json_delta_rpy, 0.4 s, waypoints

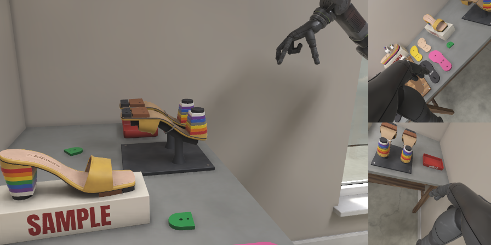R 342 -381 271, 3 19 -98, 99 -17 0, 96, tips 15 -12 123, 23 106 124, 6 106 125, -10 40 66, -21 39 60. L 324 264 316, 0 0 -100, -100 0 0, 96, tips 15 12 123, 21 -106 124, 4 -106 125, -13 -107 122, -28 -104 102. Base. Camera 710 677 343, 1 -96 -27, -100 -1 1

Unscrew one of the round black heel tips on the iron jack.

{"right": {"position": {"x": 3.3, "y": 23.6, "z": -2.4}, "rotation": {"roll": -2.6, "pitch": 0.8, "yaw": 5.4}, "thumb": {"thumb_x": -0.1, "thumb_y": 0.3, "thumb_z": 0.1}, "index": {"index_x": -0.6, "index_y": 0.1, "index_z": 0.0}, "middle": {"middle_x": -0.7, "middle_y": 0.0, "middle_z": 0.0}, "ring": {"ring_x": -0.1, "ring_y": 0.0, "ring_z": -0.2}, "little": {"little_x": 0.2, "little_y": 0.0, "little_z": 0.0}}, "left": {"position": {"x": 0.0, "y": 0.4, "z": -0.1}}}
